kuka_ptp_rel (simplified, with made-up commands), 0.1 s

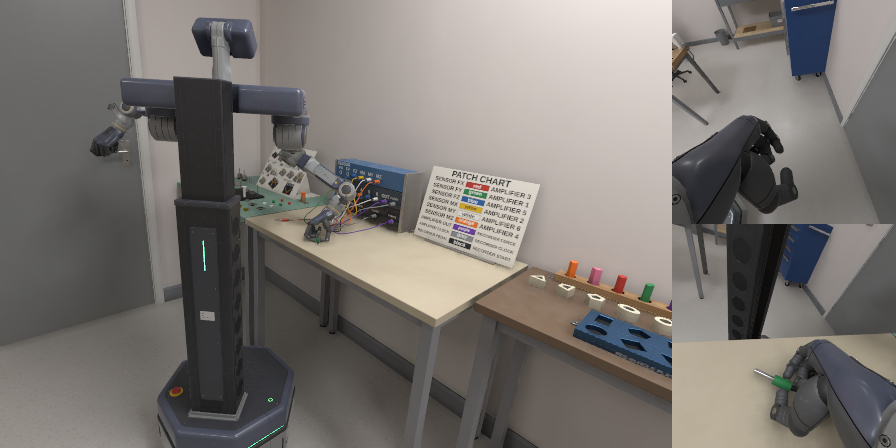R joints -5 68 125 103 -88 -91 161, 149 -314 -5, -29 -4 -96, -14 99 0, 6, tips 18 32 105, 18 62 107, 6 44 74, -10 40 66, -21 39 60. L joints 4 104 97 84 57 55 -100, 351 635 248, 34 28 -90, 85 -49 17, 11, tips 17 -28 107, 17 -66 107, 6 -43 74, -10 -41 66, -22 -39 59. Torso joints 609. Base. Camera -1150 -421 496, 95 3 -30, 5 -100 6

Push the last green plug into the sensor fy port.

R: GRIP(1.6)
